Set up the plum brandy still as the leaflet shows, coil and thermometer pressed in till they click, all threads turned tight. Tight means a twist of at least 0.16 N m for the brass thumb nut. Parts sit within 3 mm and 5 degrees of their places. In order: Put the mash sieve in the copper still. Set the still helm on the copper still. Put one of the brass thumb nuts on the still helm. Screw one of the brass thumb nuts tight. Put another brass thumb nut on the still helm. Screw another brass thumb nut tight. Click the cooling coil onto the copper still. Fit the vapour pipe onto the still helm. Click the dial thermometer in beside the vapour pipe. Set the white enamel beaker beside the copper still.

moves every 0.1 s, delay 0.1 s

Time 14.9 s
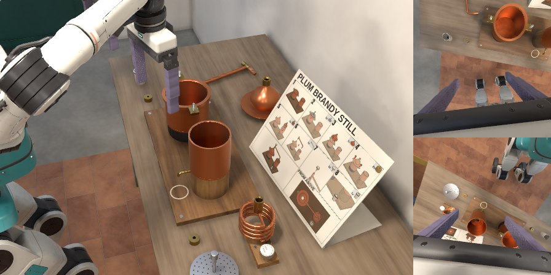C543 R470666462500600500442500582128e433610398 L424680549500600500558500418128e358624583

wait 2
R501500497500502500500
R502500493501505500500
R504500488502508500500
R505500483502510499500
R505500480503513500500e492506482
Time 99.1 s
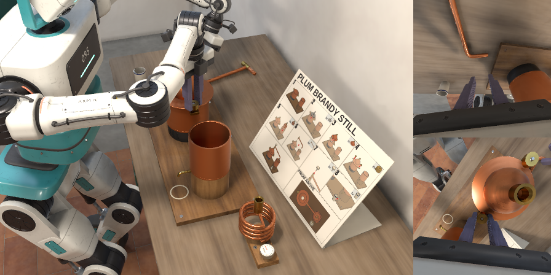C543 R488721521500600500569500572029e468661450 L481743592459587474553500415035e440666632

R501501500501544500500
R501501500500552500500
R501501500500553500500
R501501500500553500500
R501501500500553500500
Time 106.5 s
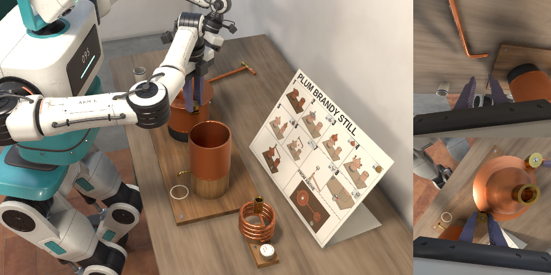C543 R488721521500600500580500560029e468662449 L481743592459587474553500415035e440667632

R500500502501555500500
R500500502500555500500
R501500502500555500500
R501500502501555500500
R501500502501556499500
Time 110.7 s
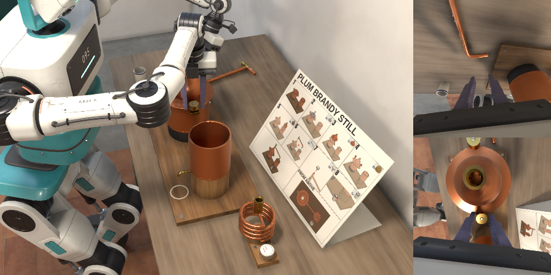C543 R489721521500600501597500524039e468661449 L481743592459587474553500415035e440667632

R500500500500444500500
R500500500500444500500
R500500500500445500500
R500500500500445499500
R500500500500445499500
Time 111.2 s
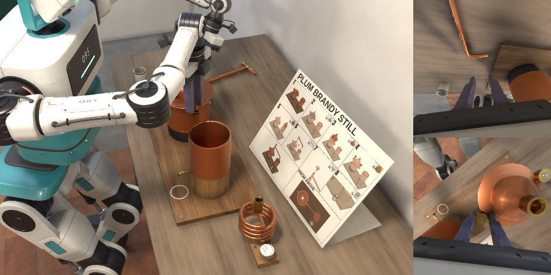C543 R489721521500600501528499596039e468661449 L481743592459587474553500415035e440667632

R500500500500445500500
R500500500499445500500
R500500500499446499500
R500500500500451499500
R500500500500459500461
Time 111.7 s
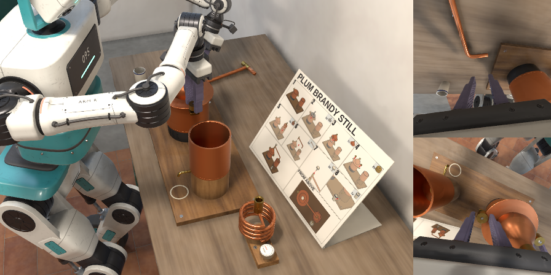C543 R488721521500600500432500574039e468661449 L481743592459587474553500415035e440667632

R500500500500474500500
R500500500500488500500
hold
hold
hold
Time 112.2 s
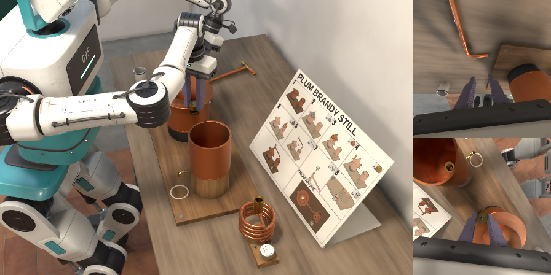C543 R488721521500600500412500547029e468661449 L481743592459587474553500415035e440667632

hold
R501500500500523500500e500502500
R501500500500546500500
R500500500500555500500
R500500500500555500500
R500500500500555500500
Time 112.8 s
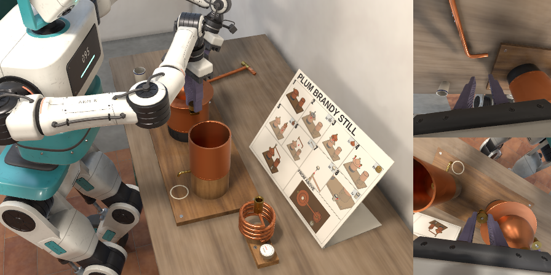C543 R489721521500600500459500591029e468661449 L482743592459587474553500415035e440666632

R500500500500555500500
R500500500500555500500
R500500501501556500500e500502499
R500500501501556500500
R500500501501555501500
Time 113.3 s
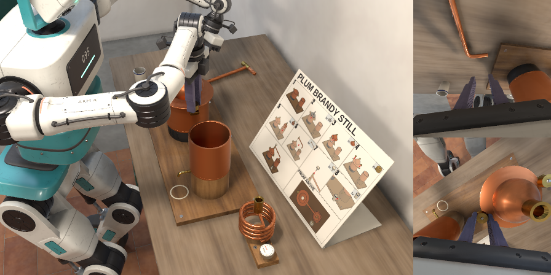C543 R489721521500600500558500581029e468661449 L481743592459587474553500415035e440667632

R500500501501555500500
R500500501501555500500
R501500502500555500500
R501500502500556500500e500503502
R501500502501556500500
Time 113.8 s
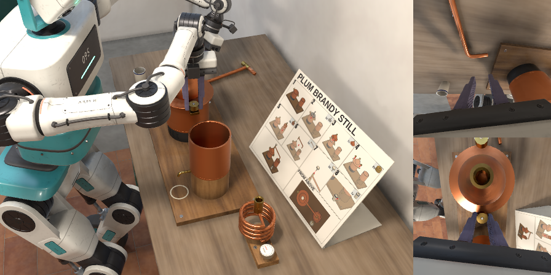C543 R488722521500600499600500492029e468661450 L481743592459587474553500415035e440667632

R501500502501555500500
R501500502501555500500
R502500501501556499500
R502500501501556499500
R502499501501555500500
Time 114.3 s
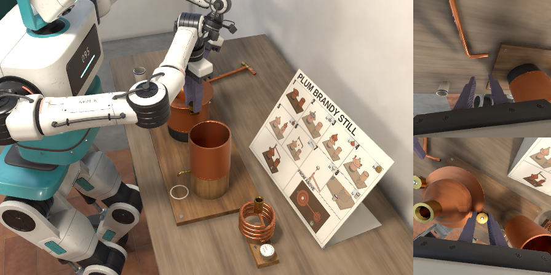C543 R488722521500600500543500409029e468661449 L481743592459587474553500415035e440666632

R502499501500555500500
R502499501500556499500
R502499501500556499500
R502499500500555500500
R502499500500555500500
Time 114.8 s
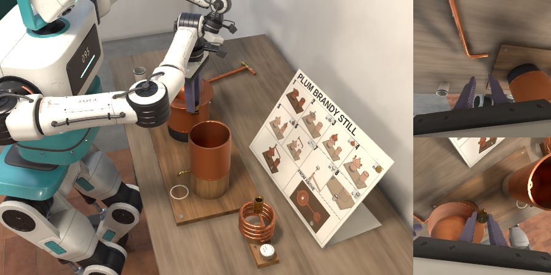C543 R488722521500600500443500418029e468661449 L481743592459587474553500415035e440666632

R502499500500554499500e500503499
R502499500500549500500
R501499500500541500510
R501499500500526500509
R501499500500512500500
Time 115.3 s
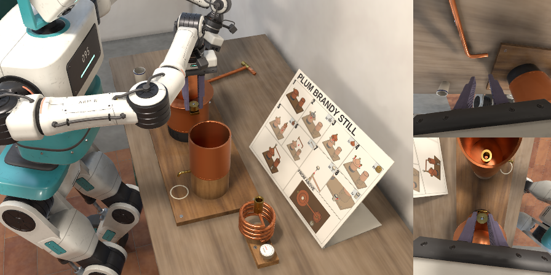C543 R488722521500600500400500491029e468662449 L481743592459587473553500415035e440666632

hold
R500500500500501500500
hold
hold
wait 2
R500501500500477500500
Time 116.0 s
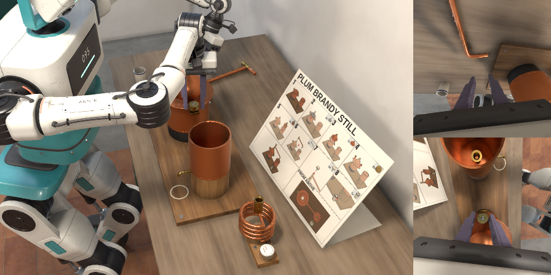C543 R489721521500600501400500497038e468662449 L481743592459587474553500415035e440666632

R500501500500454500500
R500500500500445500500
R500500500500445499500
R500500500500445499500
R500500499500445500500
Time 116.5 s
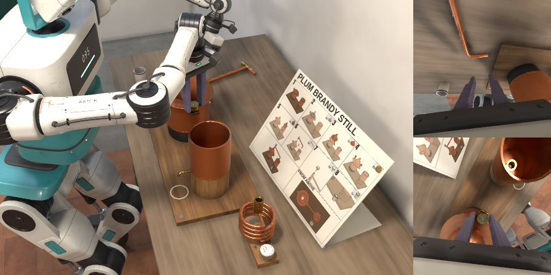C543 R489722522500600501437500423038e468661449 L481743592459587474553500415035e440666632

R500500500500444500500
R500500500500444499500
R500500500500445499500
R500500500500445500500
R500500500500445500500
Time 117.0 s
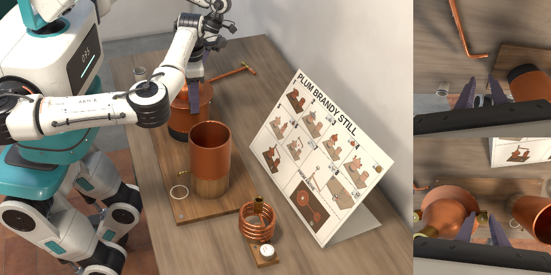C543 R488722521500600500535500406038e468661449 L481743592459587474553500415035e440666632

R500500500500445500500
R500500500500445500500
R500500500500445500500
R500500500500445500500
R500499500500445500500
